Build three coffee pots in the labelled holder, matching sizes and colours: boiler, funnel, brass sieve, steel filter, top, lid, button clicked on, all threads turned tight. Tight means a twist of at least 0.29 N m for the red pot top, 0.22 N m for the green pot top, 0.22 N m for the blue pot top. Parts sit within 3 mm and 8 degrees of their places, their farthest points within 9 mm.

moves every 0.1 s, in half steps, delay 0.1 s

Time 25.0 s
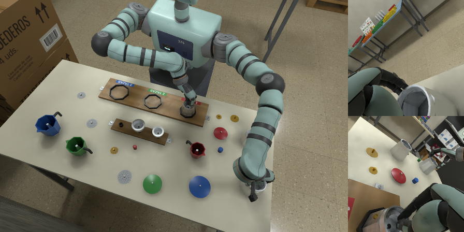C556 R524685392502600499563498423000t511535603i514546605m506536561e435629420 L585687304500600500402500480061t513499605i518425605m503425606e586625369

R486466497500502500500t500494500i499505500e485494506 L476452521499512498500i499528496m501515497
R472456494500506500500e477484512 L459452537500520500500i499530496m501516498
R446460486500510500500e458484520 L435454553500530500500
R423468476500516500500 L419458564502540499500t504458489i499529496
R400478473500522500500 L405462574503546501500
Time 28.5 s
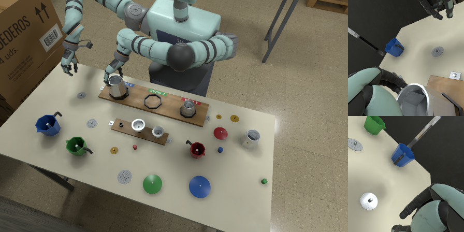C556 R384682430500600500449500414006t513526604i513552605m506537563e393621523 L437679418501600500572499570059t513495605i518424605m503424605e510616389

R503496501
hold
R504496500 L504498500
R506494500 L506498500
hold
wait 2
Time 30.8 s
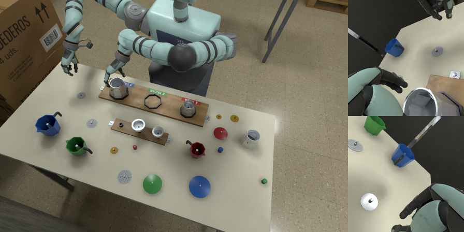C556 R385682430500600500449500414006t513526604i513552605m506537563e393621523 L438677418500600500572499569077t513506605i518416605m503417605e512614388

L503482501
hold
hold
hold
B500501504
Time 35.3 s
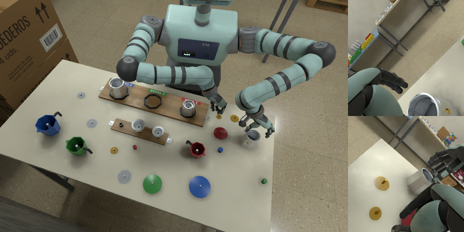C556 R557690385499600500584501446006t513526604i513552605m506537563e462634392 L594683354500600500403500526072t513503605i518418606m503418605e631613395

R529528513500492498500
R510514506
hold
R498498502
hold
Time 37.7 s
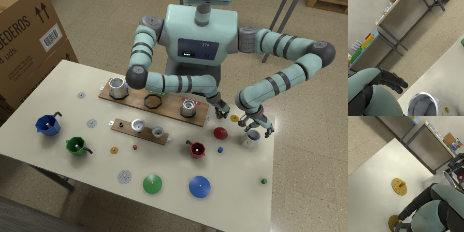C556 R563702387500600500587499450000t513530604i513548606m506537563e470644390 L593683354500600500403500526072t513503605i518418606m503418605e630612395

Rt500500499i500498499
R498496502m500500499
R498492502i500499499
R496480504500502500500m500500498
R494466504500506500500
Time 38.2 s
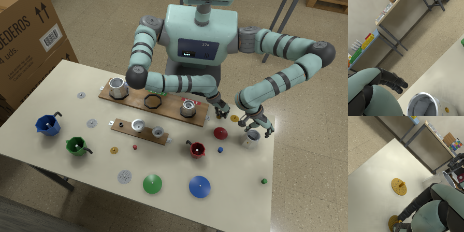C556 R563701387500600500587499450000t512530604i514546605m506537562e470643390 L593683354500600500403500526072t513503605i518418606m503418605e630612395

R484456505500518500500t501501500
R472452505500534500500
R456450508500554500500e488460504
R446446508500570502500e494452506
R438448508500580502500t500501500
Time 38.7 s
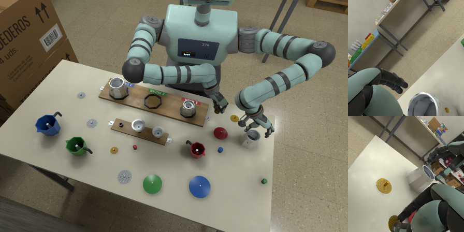C556 R557690388501600500571499429000t513530604i514546606m506537561e467634391 L593683354500600500403500526072t513503605i518418606m503418605e630613395

R434452511500584500500
R432460511500586500500
R432468511500588502500
R432480511500588504500
R434492511500584504500
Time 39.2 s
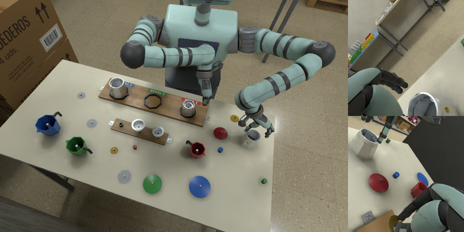C556 R539679390501600500499500400000t513530604i514547606m506537561e469618395 L593683354500600500403500526072t513503605i518418606m503418605e630612395

R442500508500574502500
R450506508500562502500
R464508505500544502500
R480508505500526502500
R490504504500512502500
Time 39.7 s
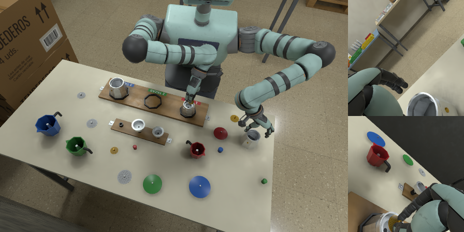C556 R525680392500600500441500420000t513530604i514547606m506537561e471614396 L593683354500600500403500526072t513503605i518418606m503418605e630613395

hold
R498498502
hold
hold
hold
R498500502 L496506502
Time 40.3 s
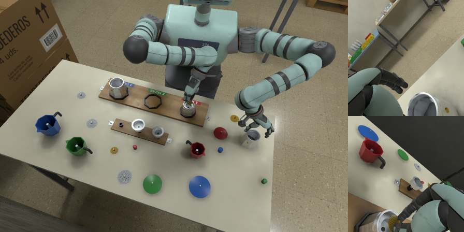C556 R524681392499600500436499423000t513530604i514547606m506537561e471615396 L593683354500600500403500526072t513503605i518418606m503418605e630612395

R498504502 L496514500
R498508502 L496520500
R498512502 L498522502500500498500t500498500i500502500m500503500
R498518502 L498516502t500492500i500507500m500509500
R498520502500500498500 L498508502t500489500i500511500m500512500
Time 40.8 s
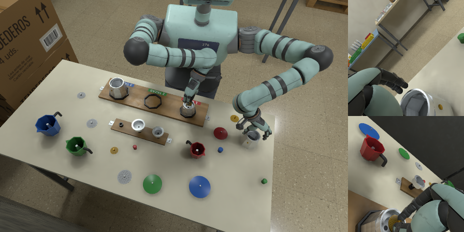C556 R524684392499600500436499423000t513530604i514547606m506537561e471616395 L593688354501600500403501525070t513502605i518419606m503419605e629615393

R498516502i500499500e502508498 Lt500489500i500510500m500512500
R498510502t500499500i500501500e506498502 Lt500502500i500510500m500512500
R500502502500500500500t500498500i500502500e500498500 Lt499500500i500499500m501500500
R498494502t500497500i500502500 L498494504t501483499i500506500m500503499
R498480502t500497500i499504500 L496480504500502500500t502464494i499514498m500505498
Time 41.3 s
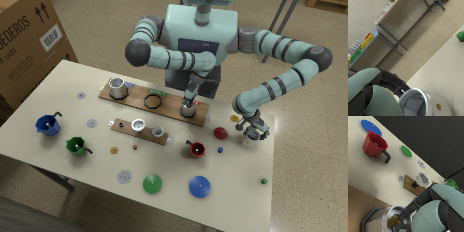C556 R524687392500600500436500423001t513529604i514548606m506537561e472617395 L593689354501600500403501526056t513498605i518430606m503430606e629616393

R494462504500502500500i499505500m500500501 L490462504500506500500t503457489i499525495m500512497
R480452507500510500500 L475454515500514500500i499526495m501514497
R460450510500520500500t500499500 L453450524500526500500t503460488i499529493m501518496
R434456513500532500500t500499500i500502500m500500501 L429452533500540500500
R413464517500542500500 L410456542500552500500e468478493
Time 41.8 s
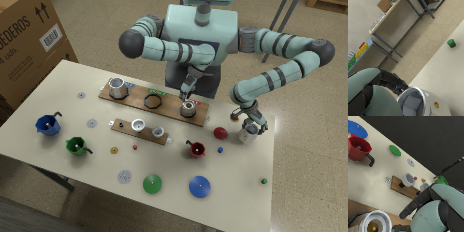C556 R518677393500600500428500430006t513526604i513552606m506537562e468611398 L585679357500600500408500540051t513492605i518429606m503428605e628610395

R393470520500552500500 L396458548500560500500e460480490
R381476521500560502500 L392460550502564500500
R377482523500562502500 L390462552502566500500
R379486525500562502500 L388466552500566502500
R377490525500564502500 L388470552500566502500
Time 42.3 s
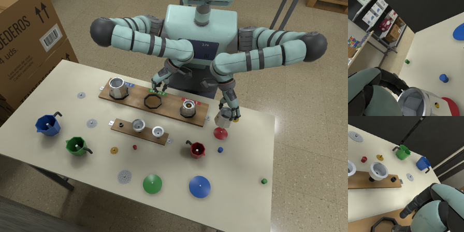C556 R488670398501600500403501475007t513526604i513553606m506537562e444607407 L557669370501600500446501584051t513493605i518430605m503429605e616603393

R377494523500564502500 L390472552502566502500
R379498523500562502500e417502587 L390476552502566502500
R379502523500562502500 L390480552500566502500
R379508523500562502500 L390486550500566502500
R379514523500562502500 L390494550500566502500
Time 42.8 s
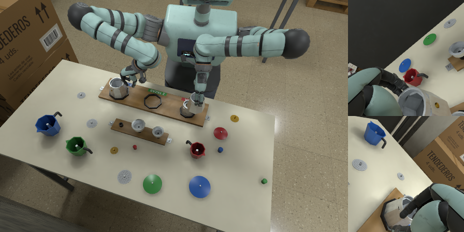C556 R454670404501600500406501534007t513526604i513553606m506537562e418608430 L526664384501600499506500600051t513493605i518430605m503429605e599599391

R379520523500562502500 L390506550502566502500e435530480
R379526523500562504500 L392516550502566502500e433542479
R379536523500562504500 L392530550500566502500
R379544523500562502500 L396540550500564504500
R377548523500562502500 L408546544502556504500
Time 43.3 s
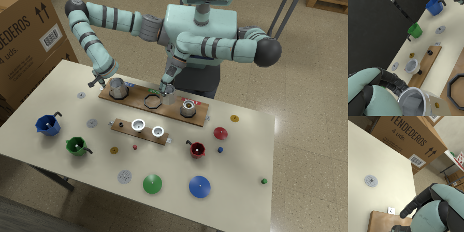C556 R421678409501600500441501580007t513526604i513553606m506537562e406617453 L496669398501600499563500578051t513493605i518430605m503429605e579606387

R381550523500560504500 L425548535502546502500
R397548520500552504500 L449544524500534502500
R415544517500542504500 L471534515500520504500
R442536512500530504500 L488518506
R466526509498518504500 L498502502500502502500
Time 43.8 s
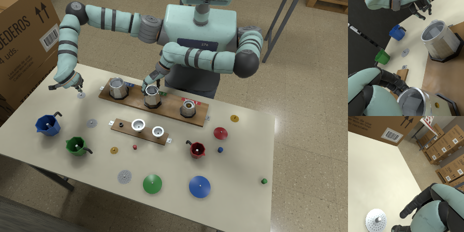C556 R393692414501600500485500599007t513526604i513553606m506537562e403623459 L480680405500600500585500553051t513493605i518430605m503429605e566618386

R484512507498508502500
hold
hold
hold
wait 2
R504496500 L506498500
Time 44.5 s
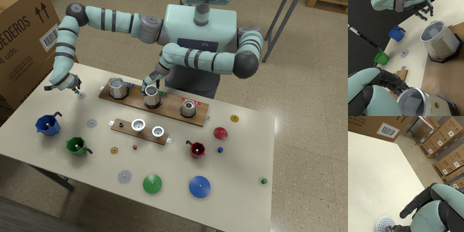C556 R389695415500600500491500600007t513526604i513553606m506537562e403624458 L480681405500600500585500553051t513493605i518430605m503429605e566618385

R506496500
hold
hold
hold
R502506502 L502500504t501476496i500515498m500509498
R504518502502500500500 L504502504t500498500i500501500m500501500
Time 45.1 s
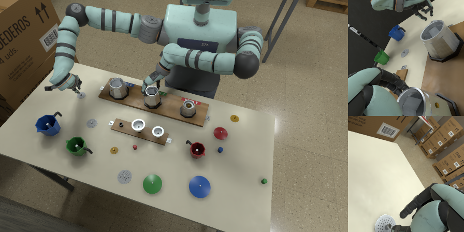C556 R390695414500600500491500600007t513526604i513553606m506537562e403624458 L480681405500600500585500553051t513493605i518430605m503429605e566619385

R504524502 L504506504t500501500i500499500m500499500
R502526502 L502508502t500501500i500498500m500498500
R502518502 L502512504t500501500i500498500m500498500
R502506502t500502500i500497500 L502514504t501489500i500506500m501503500
R502500502t500504500i500494500 L502512502t501479498i499513499m501507499
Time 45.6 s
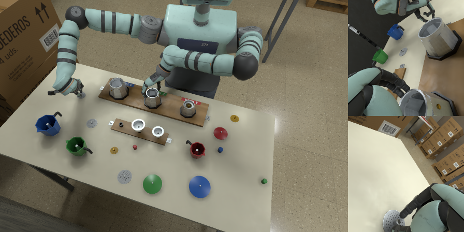C556 R390702414500600501491499600007t513526604i513553606m506537562e403625455 L481684405500600500585500553056t513496605i518428605m503427605e565620385

R502498502 L502508502t501481498i499512499
R502498502t500504500i501494500 L504506502500502498500t500488500i499506500m500503500
Rt500504500i501494499 L502502500t500499500i500498500m500497500
Rt500499500i501493499 L502484500t500506500i500493500m500493500
Rt500500499i500498499 L506462496t500507500i500492500m500493500
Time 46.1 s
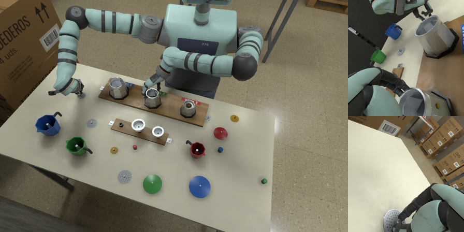C556 R390702414500600501491499600000t513529605i513547606m506537562e403625455 L481685406500600500585500552054t513494605i518428605m503427605e565621385

R502496502m500500499 L515448483500498500500t500508500i500493500e530482495
R502490502t500502500 L527446469500496500500t500504500i500497500m500498500
R504476500 L544456448500492500500t500501500
R510460500500502500500 L561466432500488500500i500501500
R528444499500508500500 L575476419500484500500
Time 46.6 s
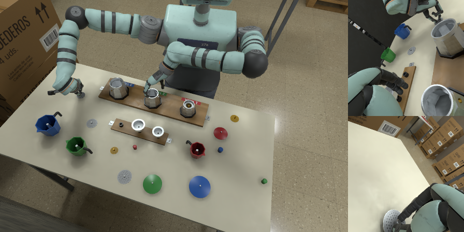C556 R390700414500600501491499600001t513528605i514546605m506537561e403625455 L486674398500600500584500555069t513501605i518420605m503421605e574616384

R548434496500512502500 L585482413500482500500
R570428491500518502500 L589490418500482500500
R588426487500522500500 L591494424500482500500
R601430484500526498500 L593498430498482500500
R607438484500528498500m500500499 L596502436498484498500
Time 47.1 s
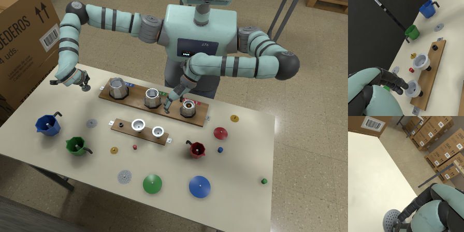C556 R405683412499600500504500600001t513528605i514547605m506537561e404622458 L509670375499600501574500568068t513501605i518421605m503421605e600615382

R609450484502528498500 L596504444500484498500
R611460484502530498500 L598506450500482500500
R611472484500530498500e510492460 L600508456500482500500
R611484484500530498500e514490453 L603508462500482498500
R611492484500530498500e514498449 L605508470500482498500
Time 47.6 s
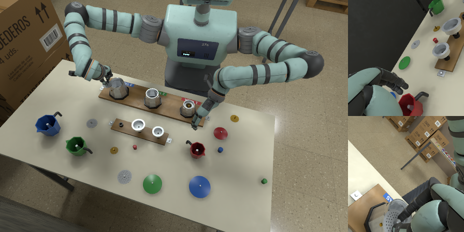C556 R434671407499600500530500595001t513528605i514546605m506537560e406619451 L535672360499600500562500579068t513501605i518421605m503421605e624618389

R611496484500528498500 L607510478500482500500
R611502484500530498500 L609512484500482500500
R611508484500530498500 L610510488500482498500
R611510484498530496500 L612510496500484498500
R611512484498530496500e530508439 L614512504500484498500
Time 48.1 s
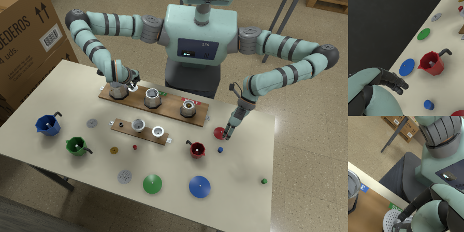C556 R467672401498600501556501583001t513528605i514546605m506537560e411620433 L568676353500600500546500589068t513501605i518421605m503421605e648621407

R611514484500530498500e535508435 L616510509500482500500
R611514484500530498500e539510434 L617508515500482500500
R609516484498530496500e544512436 L619510521500482498500
R609516484498530496500e548512438 L617510527500484498500
R609516484500530498500 L603506528500486498500
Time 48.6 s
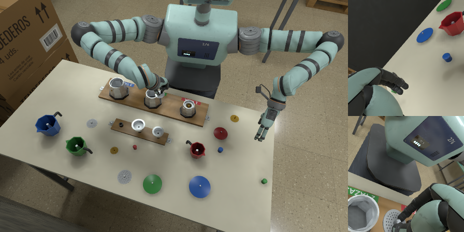C556 R497676396498600500576501564001t513528605i514546605m506537560e423622416 L601680356499600500531500595068t513501605i518421605m503421605e661622433

R605516484500528498500 L587506527500488500500
R594514486498526496500 L559504520500492500500
R578512489498522496500 L535502513500494498500
R552508492498516496500 L514498507
R530506497498510498500
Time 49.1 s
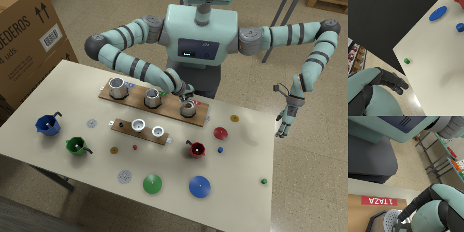C556 R520680393498600501588501547001t513528605i514546605m506537560e435624405 L618682361499600499523501597068t513501605i518421605m503421605e664622445

R514502499
hold
R500498502
R498498502500500498500
hold
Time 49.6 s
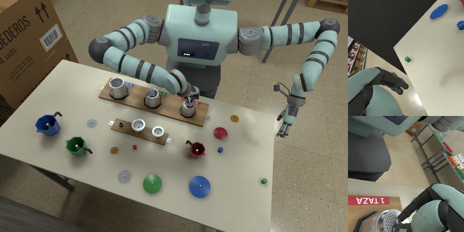C556 R525681392499600500590501543001t513528605i514546605m506537560e438624403 L619682362500600500523500597068t513501605i518421605m503421605e664622445

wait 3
R498498504
R496498504 L496496504
hold
R496498502
L498496502
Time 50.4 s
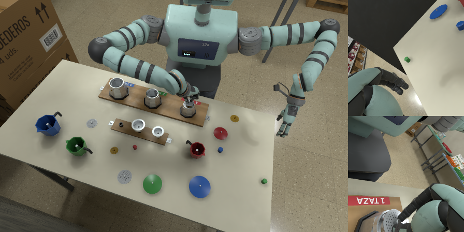C556 R524681392500600500590500543001t513528605i514546605m506537560e437624403 L618682362500600500523500597068t513501605i518421605m503421605e664622445

hold
R500498502
R500502502
R500506500
R498508500
R498510500
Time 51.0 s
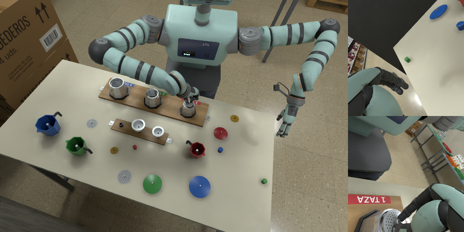C556 R525683391500600500590500543001t513528605i514546605m506537560e438625403 L618682362500600500523500597068t513501605i518421605m503421605e664622445

R498512502
R498514502t500501500i500499500
R498510502t500501500i500499500
R498504502t500499500i500501500
Rt500498500i500502500
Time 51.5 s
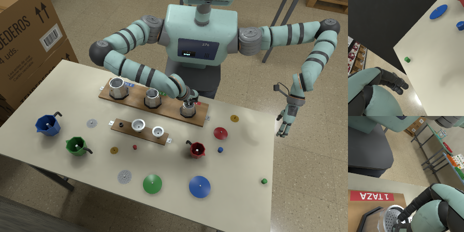C556 R524686391500600500590500543001t513528605i513547606m506537560e438627402 L618682362500600500523500597068t513501605i518421605m503421605e664622445

R498486502t500497500i500503500
R496460500500498500500t500497500i499504500
R486450491500492500500t500497500i499505500m500500501
R471458475500482500500t500499500
R452474456500470500500
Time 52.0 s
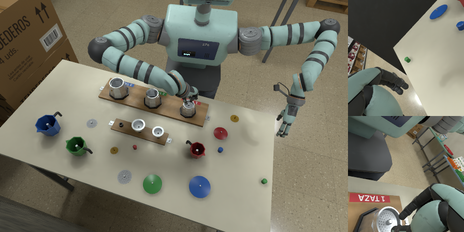C556 R522679389500600500588500547007t512525605i513551605m506537561e437624404 L618682362500600500523501597068t513501605i518421605m503421605e664622445

R431492437500456500500m500500501
R417508423500446500500
R409518413500440502500
R411522417498442502500
R423524429498450502500
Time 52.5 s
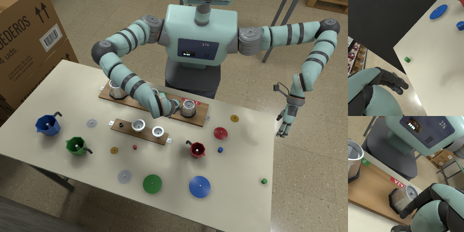C556 R500681367501600500554499584008t512525605i513553606m506537562e443626400 L618682362500600500523500597068t513501605i518421605m503421605e664622445

R440524446498460502500
R459520466498472502500
R475512481498484502500
hold
R496500500
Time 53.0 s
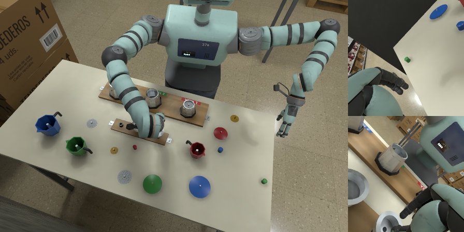C556 R490685358501600500533499594008t512525605i513553606m506537562e450627397 L618682362500600500523500597068t513501605i518421605m503421605e664622446

hold
hold
R500506502t500507500i501494500 L486496499t500502500i500498500m500498500
R500514500 L472496495
R498520500t500507500i501494500 L450496490500502500500t500501500
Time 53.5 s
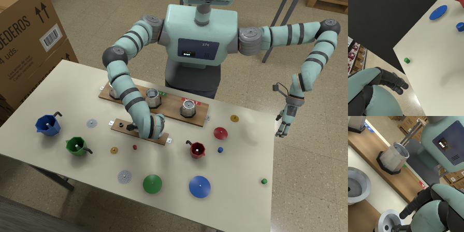C556 R490687358500600500533500594004t512527605i513551606m506537562e451627396 L617682361500600500523500597070t513502605i518420605m503420605e664622445

R498522502t500507499i500494499 L427498483500504500500
R498516502t500506499i500494499 L405500476500506500500
R498508502500500500500t500502499i500498499 L391500472500506500500
Rt500497500i500502500 L383500473500506500500e454504388
R500498504500502500500t500492500i499507500 L381500473498506502500e442504390
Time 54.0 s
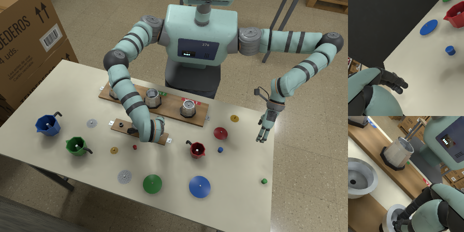C556 R490691357500600500533500594000t512534604i514545605m506537562e451630395 L590683354500600501527499596071t513502605i518419605m503419605e656623419

Rt500490500i499510500 L381500473498506502500e434504396
R498498504500498500500t500491500i499509500 L383502473498506500500
Ri499508500 L383502471498506500500
Rt500491501i499509501 L383504471500506502500
R498498502t500490501i499510502 L385506470500506502500
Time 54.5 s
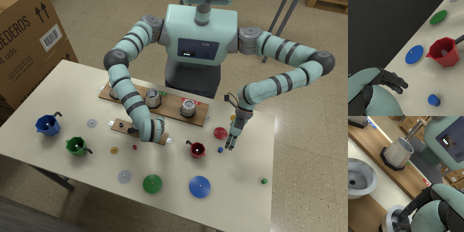C556 R490691357500600500533500594001t513529603i513550604m506537562e451630395 L557684346500600501533500595071t513502605i518419605m503419605e634625393

Rt500489501i499511502 L387504470498506500500
R500496502t500488502i499512502 L401504476498506500500
R500492504t500487502i499512502 L419504481
R500482504i498513502 L445502486498502502500
R500472504t499485502i498513502 L468502491498502502500
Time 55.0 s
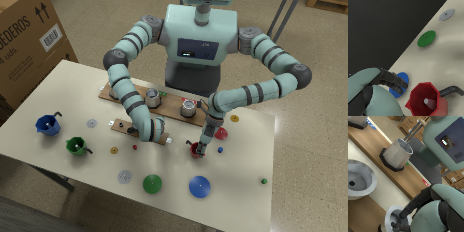C556 R490690357500600501533500594003t513528603i514551604m506537562e451630396 L534686339500600501536499593071t513502605i518419605m503419605e615627382

R500468506t499484503i498514503 L486500499
R498468510t499483503i498515503
R497462526t500482503i498516502 L502496502
R494454544i497517502
R487450567t499481502i497518501
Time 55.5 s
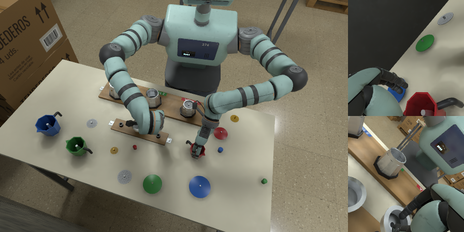C556 R490681361500600500533500594004t513527604i514550605m506537562e449625398 L531687338500600500537500593071t513502605i518419605m503419605e611628381

R483450585t499480502i497520502
R482452597i497521502
R482458603t499479502i497522502e438472556
R480470605t499478502i497523502
R482484601t499477502i497524501
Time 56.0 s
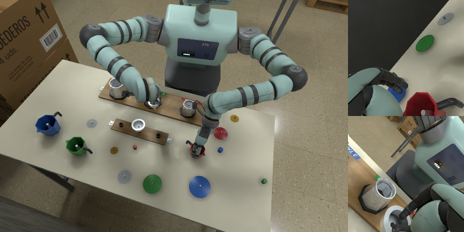C556 R484669388500600499533501594004t513527604i513551605m506537562e428615414 L531686339500600500537500593071t513502605i518419605m503419605e611628381

R483500589t499476502i497525501
R487508575t499475502i497525501
R492512552t499474501i497526501
R495512532t500473501i497527501
R499508516t500472501i497528501
